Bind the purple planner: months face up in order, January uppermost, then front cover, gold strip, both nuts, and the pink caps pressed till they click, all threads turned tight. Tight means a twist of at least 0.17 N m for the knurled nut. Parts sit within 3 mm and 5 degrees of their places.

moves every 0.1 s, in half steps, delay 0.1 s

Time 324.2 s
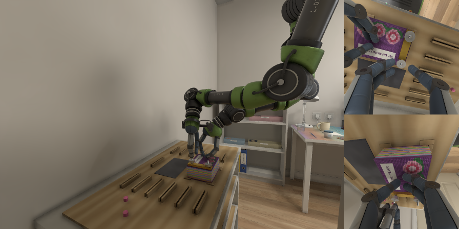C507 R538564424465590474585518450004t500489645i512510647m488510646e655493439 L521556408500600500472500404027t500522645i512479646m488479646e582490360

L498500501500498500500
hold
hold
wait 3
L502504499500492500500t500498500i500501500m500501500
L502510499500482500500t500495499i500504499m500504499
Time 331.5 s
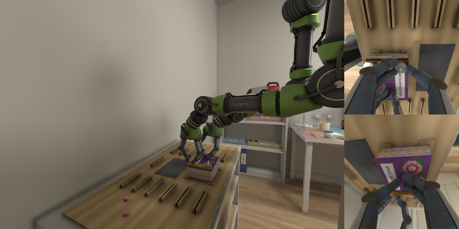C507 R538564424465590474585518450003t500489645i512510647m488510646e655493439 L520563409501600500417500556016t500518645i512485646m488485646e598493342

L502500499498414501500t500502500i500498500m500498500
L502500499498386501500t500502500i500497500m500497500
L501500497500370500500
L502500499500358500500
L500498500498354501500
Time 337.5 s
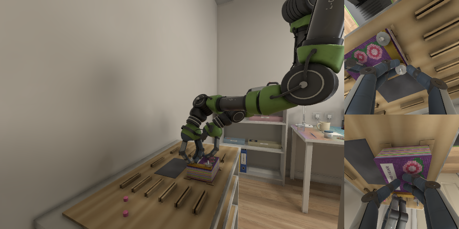C507 R538564424465590475585518450004t500489645i512510646m488510646e655493439 L520563408502600500408501462015t500518644i512488645m488484646e590492352

L502498504503636503500t500492497i500501500
L502498504503624503500t500492498m500506499
L502498504503600503500t500493498i500500499m500504499
L502498504503562503500t500493498i500499500
L502498504503528501500t500495499m500503499
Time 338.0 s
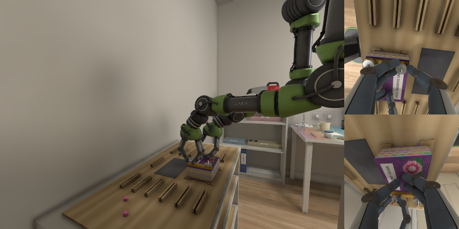C507 R538564424466590475585518450004t500489645i512510646m488510646e655493439 L520563408500600499414501550016t500518645i512488645m488484646e597493343

Lm500503499
Ri500517506 L503498501t500496499
Lt500497499i500500501m500502499
L504500500502486499500t500498499
L504500500501452497500t500499500i500500499m500501500
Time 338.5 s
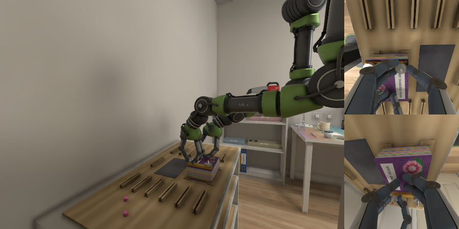C507 R538564424465590475585518450004t500489645i512510646m488510646e655493439 L520563408500600500417500556017t500518645i512486646m488483647e598493342

Ri500516506 L504500498499420498500t500501500i500499499m500499500
L504500498499390498500t500502500i500497499m500497500
L504500498498372501500
L502498499498358501500i500498500
L500498500498354501500
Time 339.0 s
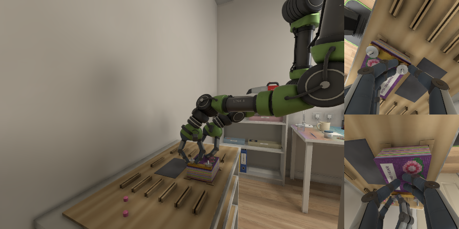C507 R538564424465590475585518450003t500489645i512510647m488510646e655493439 L521563408501600500400501492022t500522646i512484645m488481646e595493345

L499498503498352501500
L501500502498352501500i500497502
L501498502498352501500t500498499i500498501m500501499
Ri500517505 L503498501497352499500t500494498i500501500m500504499
L503498501497412499500t500496500i500503500m500504500
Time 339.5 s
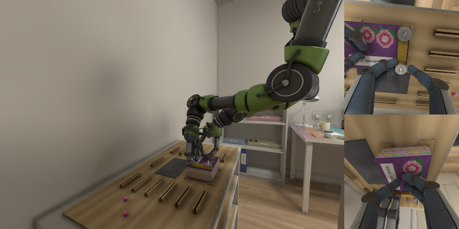C507 R538564424465590474585518450003t500489645i512510647m488510646e655493439 L521563408499600501462501407022t500521645i512482646m488481646e584490359

L500500500499508498500m500500501
L499500498499592498500t500501501i500500501m500501500
L499500498501634497500t500497498i500502499m500504498
L499500498500646500500t500495497i500503498m500505498
L499500498501648502500t500493497i500504498
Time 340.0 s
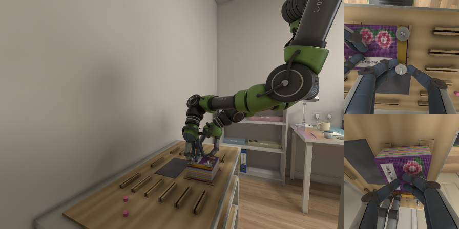C507 R538564424465590474585518450003t500489645i512510647m488510646e655493439 L521563408501600500440501420018t500519645i512485646m488483646e584490359

L500500500501648502500t500493498i500503499m500504499
L500498500503648501500t500493498i500503499m500505498
L501498502503640501500
L501498502503628501500t500491497i500503499m500505498
L501498502503608503500t500493498m500504499
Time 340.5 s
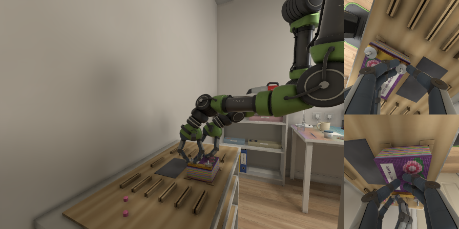C507 R538564424465590475585518450004t500489645i512510647m488510646e655493439 L520563408502600499401502516015t500518644i512487645m488484645e595493345

L503498501503546503500t500497499i500501500m500501500
L502498499503474501500t500501500i500499500m500499500
L504500498502414499500t500502500i500498500m500499500
L504500498500380500500
L502500499500364500500
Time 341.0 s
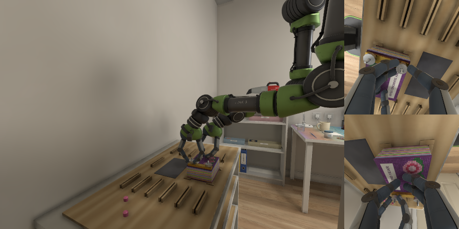C507 R538564424465590475585518450004t500489645i512510647m488510646e655493439 L520563408501600500402501519019t500521645i512486645m488483646e597493343

L503498501498356501500
L501498502498352501500t500498500
L501498502498352501500
L501498502498352501500t500501500i500497501m500499500
L503498501497352499500t500498499i500500501m500502499
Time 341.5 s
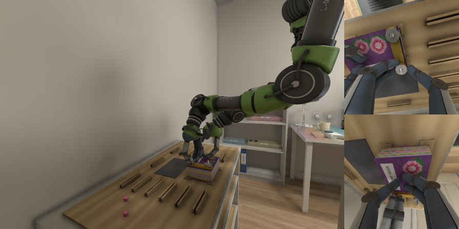C507 R538564424465590474585518450004t500489645i512510647m488510646e655493439 L521563408500600501436501423019t500520645i512485645m488482646e588491355

L502498499497380499500t500494498i500504500m500506499
L502498499499468498500t500491497i500506498m500507498
L499500498499560498500t500493498m500507498
L499500498502622499500t500497499i500503499m500506498
Ri500516505 L499500498500644500500t500496499i500501500m500506499
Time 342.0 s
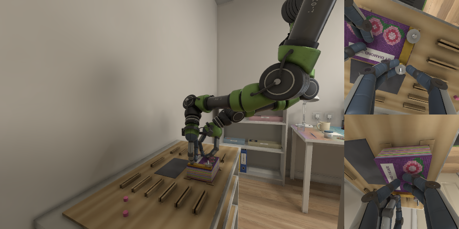C507 R538564424465590474585518450004t500489645i512510647m488510646e655493439 L521563408500600500466500406015t500517644i512487645m488483646e581489362

L500500500500648500500t500495499i500502500m500507499
Ri500516506 L498500501501648502500t500493498m500507498
L498500501503648501500t500492498i500503500m500507498
L501500502503644501500i500502500
L501500502503632501500t500493498i500501500m500506498
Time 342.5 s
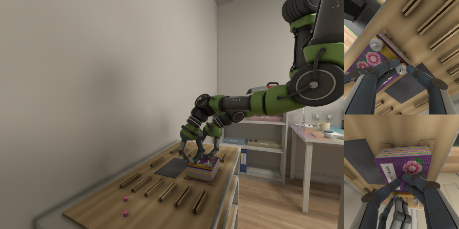C507 R538564424465590475585518450003t500489645i512510647m488510646e655493439 L520563408502600500401502487015t500518644i512488645m488484646e593492348

L502500504503620503500t500494498i500499500m500505498
Lt500497499m500502499
L503500501503502501500t500499500i500501500m500499500
L504500500502436499500t500501500i500499500m500498500
L504500500502392499500t500502500i500498500m500498500
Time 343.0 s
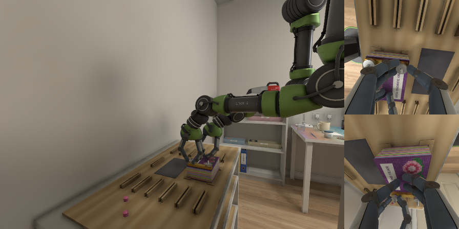C507 R538564424465590475585518450003t500489645i512510647m488510646e655493439 L520563408500600499409500540017t500520645i512488645m488483646e598493342

L504500500500368500500
L501500502498356501500
Ri500517505 L500500500498352501500
L501498502498352501500
L503498501498352501500t500499500i500495501
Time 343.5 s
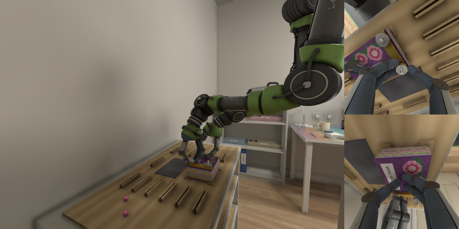C507 R538564424465590475585518450003t500489645i512510647m488510646e655493439 L521563408501600501416501446021t500522645i512486645m488482646e591492351

L503498501497352499500i500499501m500501500
L502500499497358499500t500495499i500503500m500504499
L500498500499432498500t500492497i500507498m500506498
L500500500499526498500t500492497i500507498m500507498
L499500498501604497500t500493498i500507498m500509498
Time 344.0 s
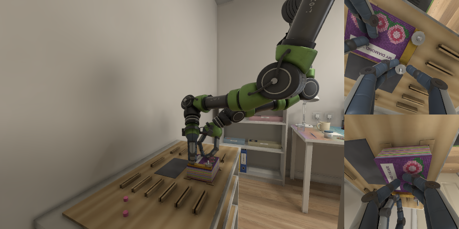C507 R538564424465590474585518450004t500489645i512511647m488510646e655493439 L521563408500600500487500401016t500517644i512487646m488482646e580489363

L501498497500638500500t500495499i500506498m500507498
Ri500516505 L499498498500646500500t500497499i500503499m500505499
L499500498501648502500t500496499
L498500501501648502500t500494498i500503499m500505498
L498500501503648501500t500493498m500505498
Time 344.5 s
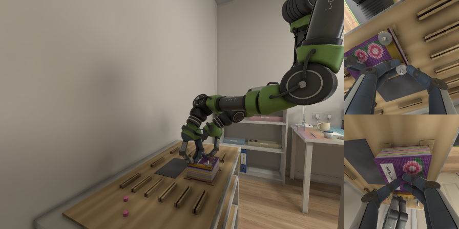C507 R538564424465590475585518450003t500489645i512510646m488510646e655493439 L521563408501600500409501458015t500518644i512489645m488484646e590492352

L499500503501638502500
L499498503503624501500t500494498i500501499m500504499
L502498504503606503500t500495498i500501500
L502498504503570503500m500503499
hold
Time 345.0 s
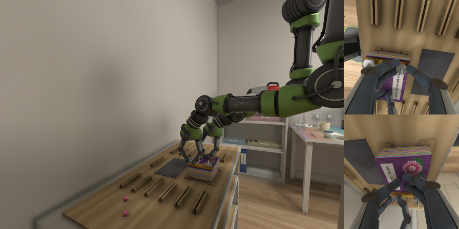C507 R538564424465590475585518450004t500489645i512510646m488510646e655493439 L520563408500600499413501549015t500518644i512488645m488484646e597493343

L503500503502510499500t500494499m500504499
hold
hold
L504500500501464497500t500497499m500504499
L506500499501426497500t500499500i500501500m500501500
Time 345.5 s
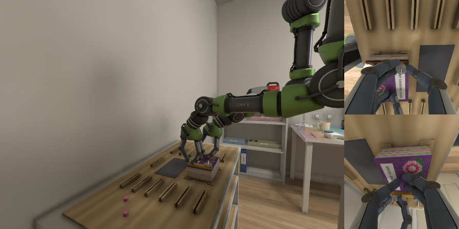C507 R538564424465590475585518450003t500489645i512510646m488510646e655493439 L520563408499600500417499556015t500518645i512488646m488483646e598493342

Ri500516506 L506500499499394498500t500501500i500499500m500499500
L504500500499374498500t500502500i500497500m500498500
L504500500499360498500t500501499
L502500499498354501500m500498500
L503500501498352501500
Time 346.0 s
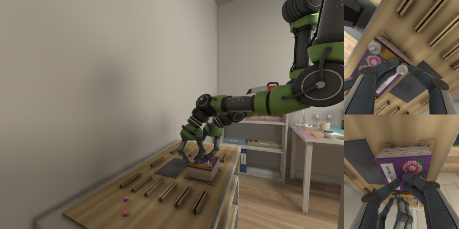C507 R538564424465590474585518450003t500489645i512510647m488510646e655493439 L521563408501600501403501477021t500522645i512486646m488482646e594493346

L501498502498352501500
L501498502497350499500t500502501i500496501
L503498501497352499500t500499500i500499500m500503499
L502498499497388497500t500495499i500505499m500506499
L502498499499478498500t500491497i500509497m500508497
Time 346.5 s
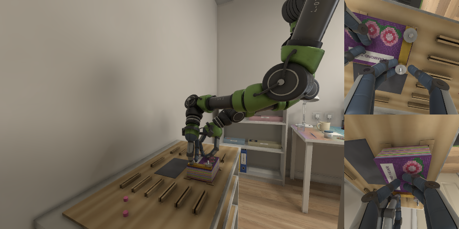C507 R538564424465590474585518450003t500489645i512510647m488510646e655493439 L521563408499600501476501403022t500521645i512484646m488481646e582490360

L499500498499568498500
L501500497500626500500i500505499m500508498
Ri500516505 L501500497500644500500t500494498i500505499m500508498
L499500498500648500500
L499500498500650500500t500493498
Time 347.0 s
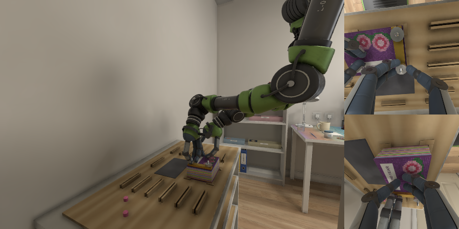C507 R538564424465590474585518450003t500489645i512510647m488510646e655493439 L521563408501600500428501430015t500518644i512489645m488483646e586491356

Ri500517505 L500500500501650502500
L500500500503644501500
L501500502503632501500t500493498i500502499m500505498
L501498502503620503500t500494499m500504499
L501498502503568503500t500497499i500501499m500502499
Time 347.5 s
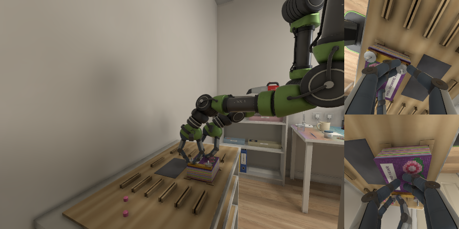C507 R538564424465590475585518450003t500489645i512510646m488510646e655493439 L520563408502600499404502528015t500519644i512490645m488485646e596493344

L503498501503496501500t500500499i500499500m500499500
L504500500502432499500t500501500i500498500m500498500
L504500500500390500500t500501500
L502500499500368500500
L500500500499356503500
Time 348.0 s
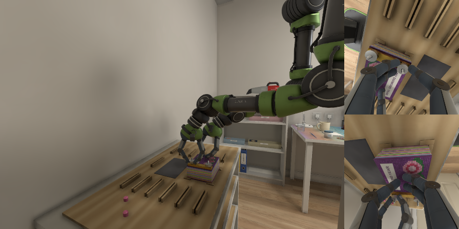C507 R538564424465590474585518450004t500489645i512510646m488510646e655493439 L521563408501600500400501506020t500522645i512488645m488483646e596493344

L500498500499352503500
L501498502498352501500
L501498502497352499500t500499501i500494501m500499500
L502498504499352498500t500499500i500499501m500501500
L503498501497362499500t500496499i500503500m500504499
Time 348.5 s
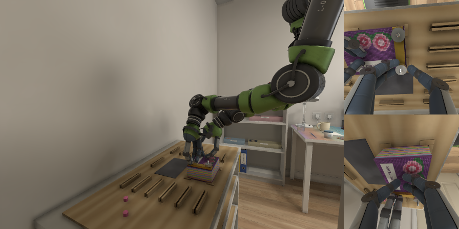C507 R538564424465590474585518450004t500489645i512510646m488510646e655493439 L521563408500600501448501414021t500521645i512485646m488481646e586491356

L502498499497440499500t500493497i500507498m500508498
L499500498499534498500t500493498i500507498m500508498
L499500498501610497500t500493498i500507498m500509498
L499500498502640499500t500495499i500505499m500507498
L499498498501648502500t500496499i500503499m500506498
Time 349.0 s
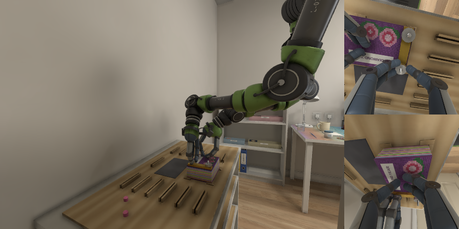C507 R538564424465590474585518450004t500489645i512511646m488510646e655493439 L521563408501600501452501412014t500518644i512490645m488483646e583490360

Ri500516506 L499500498501648502500t500495498m500507498
L500500500501648502500t500493498
L499500503503646501500t500493498
L501500502503636501500t500495499i500501500m500505499
L501500502503624501500t500495499i500499501m500503499
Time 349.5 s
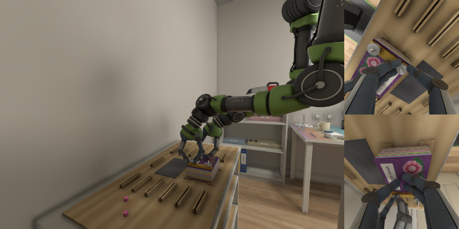C507 R538564424465590475585518450003t500489645i512510647m488510646e655493439 L520563408502600499400502502014t500519644i512491645m488485646e594493346

L502498504503594503500t500497499i500499500m500502499
L502500504503524501500t500499500i500500499m500500499
L505500502503456501500t500500499i500499500m500499500
L504500500502402499500t500502500i500498500m500498500
L504500500502374499500m500498500
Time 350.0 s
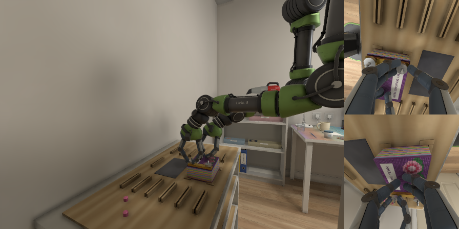C507 R538564424465590475585518450003t500489645i512510647m488510646e655493439 L520563408500600499405501532017t500521645i512490645m488484646e598493342

L503500501500358500500
L501500502498354501500
L501498502498352501500t500499499
L501498502498352501500i500496500m500498500
L503498501497352499500t500500501i500494501m500499500
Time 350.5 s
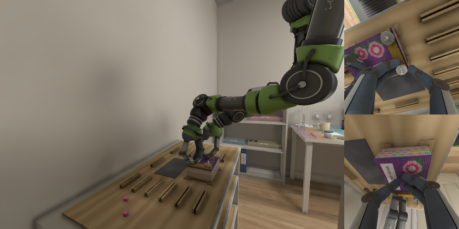C507 R538564424465590474585518450003t500489645i512510647m488510646e655493439 L521563408500600501425501434020t500522644i512488645m488482646e590492352

L503498501497352499500t500497500i500501500m500503499
L502498499497404499500t500494499i500505500m500506499
L500500500499498498500t500491497i500509498m500508498
L499502498499584498500
Ri500516505 L498500496501632497500t500494498i500507498m500509498
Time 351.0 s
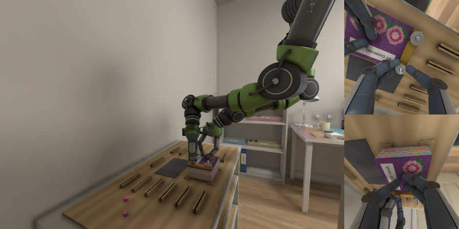C507 R538564424465590474585518450004t500489645i512510647m488510646e655493439 L521563408500600500478500402014t500517644i512488646m488483646e580489362

L498500496500646500500
L499500498500648500500t500494498
L500500500501648502500t500493498m500508498
Ri500517505 L500500500503648501500
L499500503503642501500t500496499i500501500m500503499
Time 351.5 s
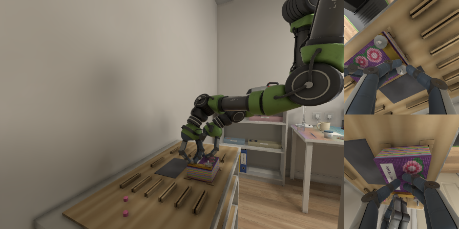C507 R538564424465590475585518450003t500489645i512510647m488510646e655493439 L521563408501600499404501472012t500518644i512492645m488484646e591492350

L501500502503628501500t500499500i500499500m500499500
L502500504503614501500
L502500504503582503500
Lt500497499
hold
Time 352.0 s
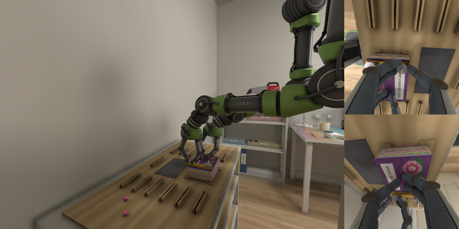C507 R538564424465590475585518450003t500489645i512510646m488510646e655493439 L520563408500600499415500553015t500519645i512491645m488484646e598493342

L503502503t500497499i500501500m500501500
L503502503501500497500t500497499
Lt500496499i500502500
hold
L505502502501496497500t500499499i500499500m500498500
L505502502501470497500i500498499m500497499
L507502501501436497500t500500498
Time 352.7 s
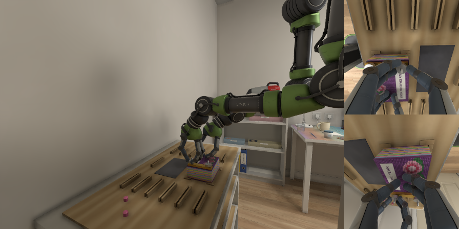C507 R538564424465590475585518450003t500489645i512510646m488510646e655493439 L520563408499600500417499556015t500519644i512491645m488483647e598493342

L507502501501404497500i500498500m500498500
L506502499501378497500i500498500
L504500498500362500500
L502500499498354501500t500498500
L502500499498352501500
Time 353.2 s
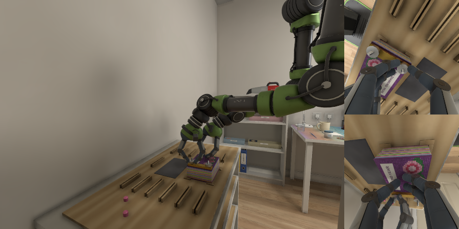C507 R538564424465590474585518450004t500489645i512510646m488510646e655493439 L521563408501600501400501492020t500521643i512489645m488480646e595493346

L503500501498352501500
L501498502497352499500t500504502i500494502
L502498504497352499500t500501501i500496501m500502499
L501498502497374499500t500497500i500503500m500506499
L502498499499460498500t500492498i500508498m500508498
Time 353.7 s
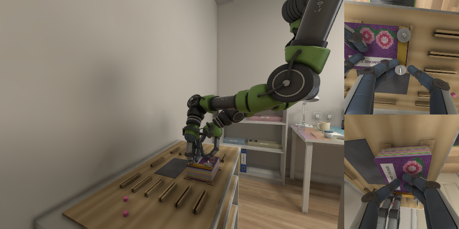C507 R538564424465590474585518450004t500489645i512510646m488510646e655493439 L521563408500600501462501407022t500522644i512485646m488480646e583490360

L499498498499552498500
L498500496501618497500t500494498i500507498m500508498
L498500496500642500500m500508498
L499500498500648500500t500494498i500504499m500508498
L500500500501648502500
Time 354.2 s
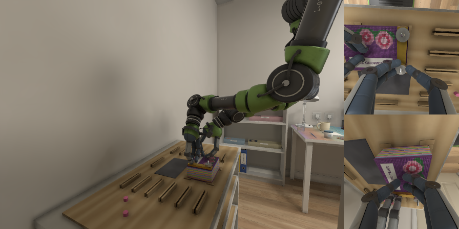C507 R538564424465590474585518450004t500489645i512510646m488510646e655493439 L521563408501600500440501420013t500517643i512491645m488483646e586491357

L500500500503648501500i500502500
L501500502503646501500i500501500
L501500502503634501500t500495499i500500501m500505499
L502500504503622503500t500495499i500499501m500504499
Ri500516506 L502500504503580503500t500497499i500499500m500502499
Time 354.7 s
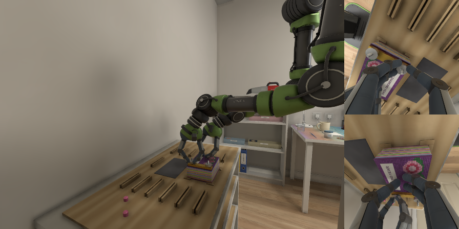C507 R538564424466590475585518450004t500489645i512510646m488510646e655493439 L520563407501600499401502516013t500519644i512492645m488485646e596493344

L503500503503510501500t500499500i500500499m500500499
L505500502502444499500t500501500i500499500m500498500
L505500502501396497500t500502500i500498500m500498500
L504500500502370499500
L503500501500356500500
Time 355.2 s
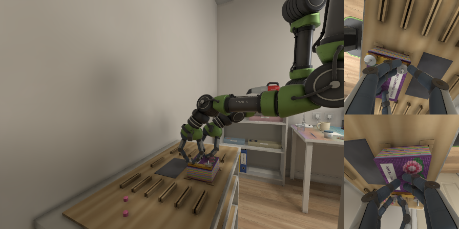C507 R538564424465590475585518450003t500489645i512510647m488510646e655493439 L521563408501600499402501520017t500521645i512491645m488483646e597493343

L502500499499352503500t500498499
L501498502498352501500
L501498502498352501500t500501501i500492502m500499501
L501498502497352499500i500497501
L503498501497354499500t500498500i500501500m500504499
